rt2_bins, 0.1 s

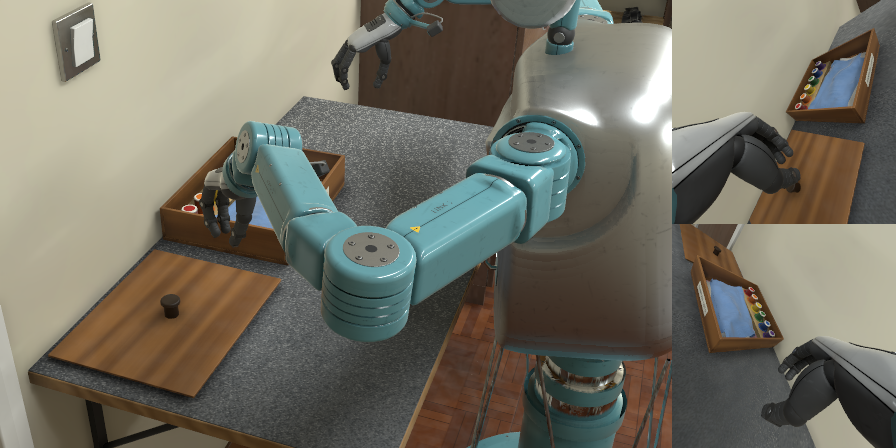R 521 -321 160, 12 -2 -99, 82 57 8, 50, tips 15 14 124, 22 79 125, 4 79 126. L 513 264 153, 10 0 -99, -85 51 -9, 18, tips 15 -31 124, 21 -64 125, 4 -64 125. Base. Camera -25 1221 845, 31 -79 -53, -93 -37 1

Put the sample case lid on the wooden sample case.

0 127 127 128 128 128 128 123 128 128 128 128 128 128 128 128 128 128 128 128 128 128 128 205 128 128 128 128 128 128 128 128 128 128 128 128
